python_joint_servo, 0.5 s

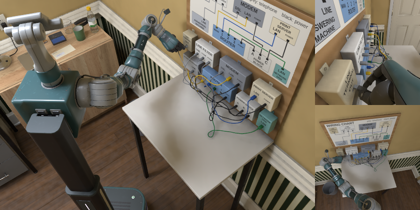R joints 53 2 17 61 -68 -105 128, 614 -441 260, 32 -55 -77, -87 -50 -1, 0, tips 20 35 124, 17 56 126, 6 45 63, -10 43 56, -22 42 51. Torso joints 866. Base. Camera -626 -485 1248, 64 11 -76, 8 -99 -8
arm.servo_j([0.921, 0.036, 0.302, 1.069, -1.182, -1.839, 2.231])
arm.gripper.move(0.000)
arm.move_thumb(0.020, 0.035, 0.124)
arm.move_index(0.017, 0.056, 0.126)
arm.move_middle(0.006, 0.045, 0.063)
arm.move_ring(-0.010, 0.043, 0.056)
arm.move_little(-0.022, 0.042, 0.051)
torso.move(0.866)
base.move(0.000, 0.000, 0.000)

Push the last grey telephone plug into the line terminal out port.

arm.servo_j([0.909, 0.036, 0.296, 1.087, -1.180, -1.832, 2.207])
arm.move_thumb(0.021, 0.054, 0.117)
arm.move_index(0.020, 0.034, 0.116)
arm.move_little(-0.021, 0.042, 0.051)
